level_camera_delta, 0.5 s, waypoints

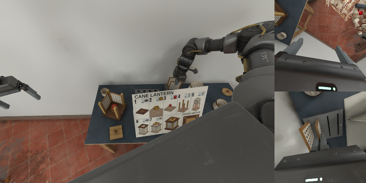R 291 601 518, 0 100 0, 3 0 -100, 4. L -508 401 238, 0 100 0, -92 0 -38, 110. Base. Camera 712, 0 81 59, 100 0 0

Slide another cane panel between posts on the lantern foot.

R500483500500500500496 B500500501
